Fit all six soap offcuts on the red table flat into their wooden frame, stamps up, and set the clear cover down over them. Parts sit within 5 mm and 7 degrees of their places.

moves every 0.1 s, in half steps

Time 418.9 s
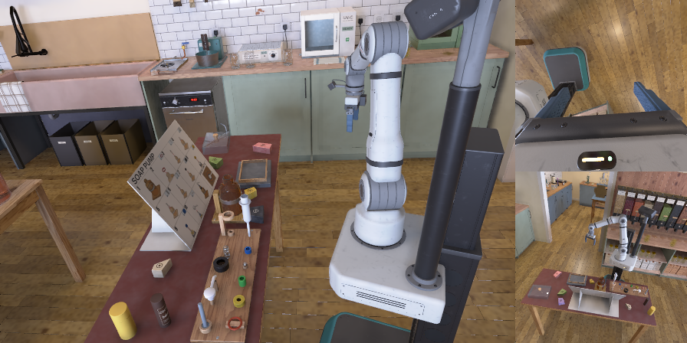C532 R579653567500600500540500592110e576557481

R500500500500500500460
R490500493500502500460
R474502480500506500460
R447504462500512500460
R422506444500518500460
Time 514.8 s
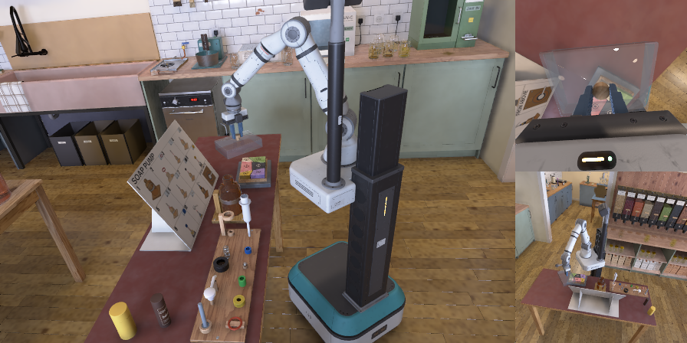C532 R460680617499600500582500558028e530564592

R537502440499438497500
R536504442499440497500
R534506441500440500500
R534508441500440500500
R536510442500440500500
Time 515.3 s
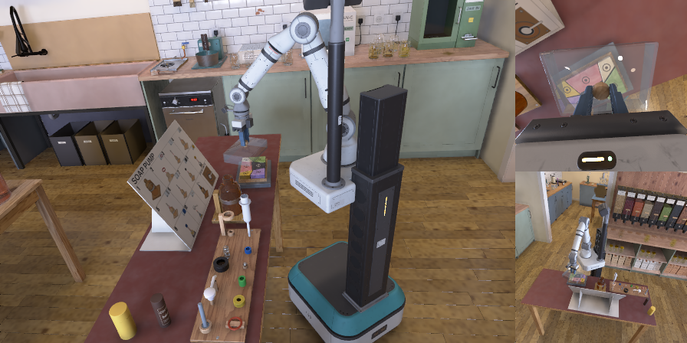C532 R468682603500600500543500590028e537560586

R535522445498444499500
R529534454498452499500
R516544472500470500500
R505544489
R501528498
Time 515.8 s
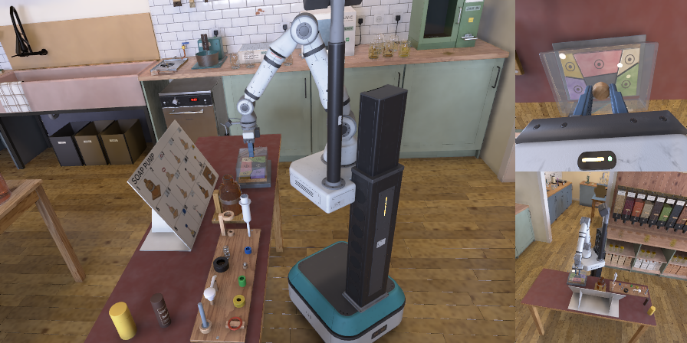C532 R475690592500600500504500600028e535561583

hold
hold
hold
R499500502
R499502502
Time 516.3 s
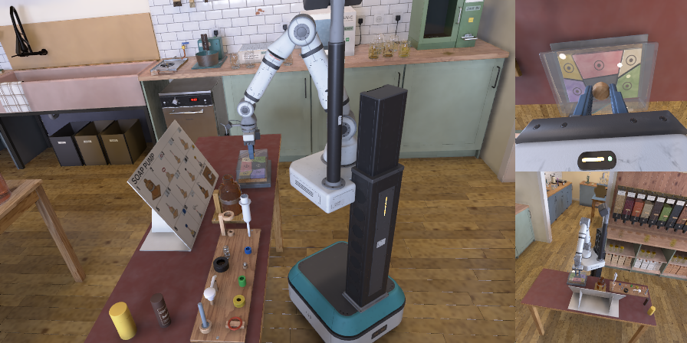C532 R475693592500600500504500600028e534561583

R499506502
R500508500
R500508500
R500508500
R500508500
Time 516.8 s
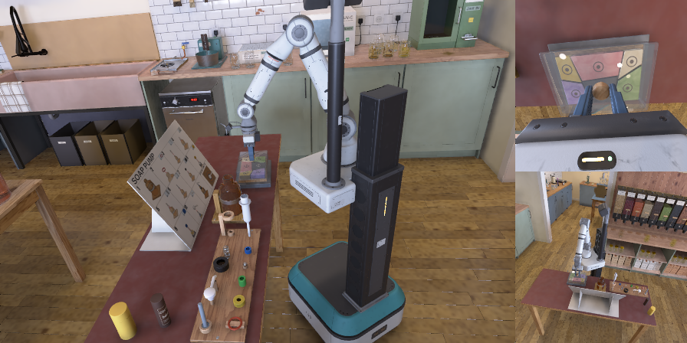C532 R475695592500600500504500600028e532562584

R500508500
R500506500
R500508500
R500508500
R500508500
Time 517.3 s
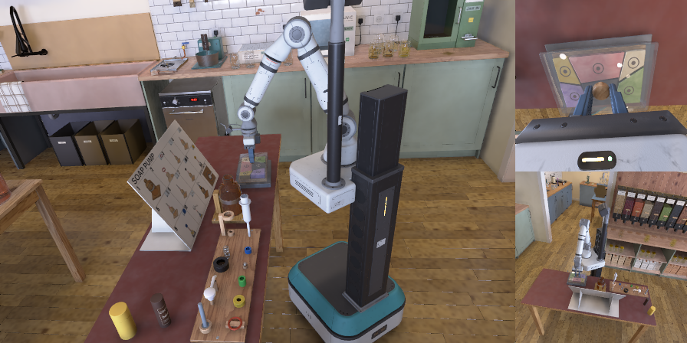C532 R475697592500600500504500600028e529563584

R500506500
R500504500
R500498500
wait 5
R500498500500500500510
R500500500500500500507
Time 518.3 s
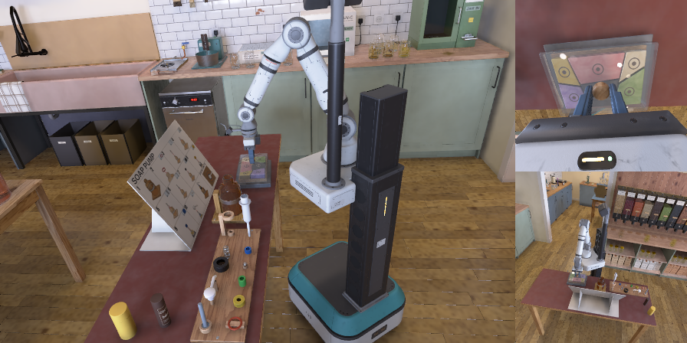C532 R475698592500600500504500600028e529564584

hold
hold
hold
R501490498
R501474498
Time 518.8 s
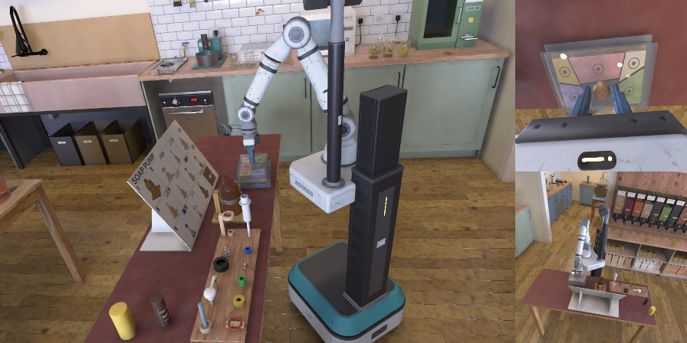C532 R475697592500600500504500600035e529563584

R502450501
R502426501500500500540
R502412501500500500540
R501408498498500499540
R500422500498500499540
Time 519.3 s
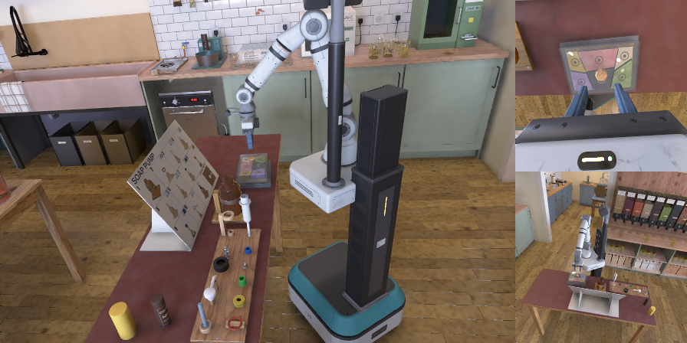C532 R475677592500600500504500600050e544558582

R500444500500500500535
R500468500
hold
hold
hold
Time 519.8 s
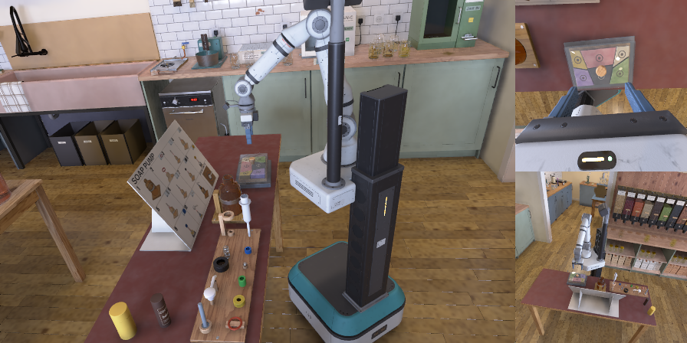C532 R475671592500600500504500600080e549556581

hold
hold
hold
hold
hold
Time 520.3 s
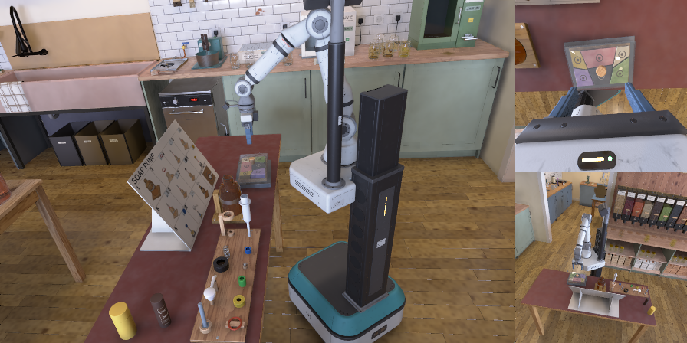C532 R475671592500600500504500600080e549556581

hold
hold
hold
hold
hold
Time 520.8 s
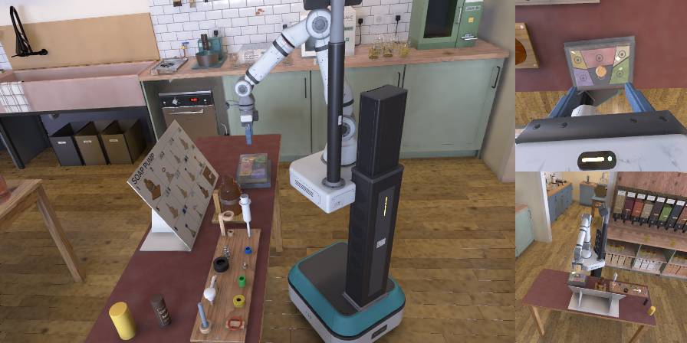C532 R475671592500600500504500600080e549556581

done
